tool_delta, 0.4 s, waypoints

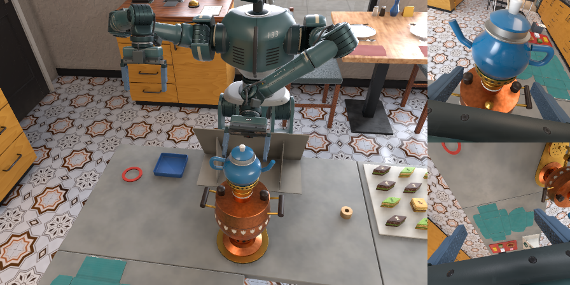R -242 535 914, -6 94 -34, 99 0 -16, 110. L 54 680 742, -19 42 -89, -98 0 21, 110. Base. Camera 1024, -4 64 76, 100 5 0

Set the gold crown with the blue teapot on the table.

L500496568503499499500 B500500500
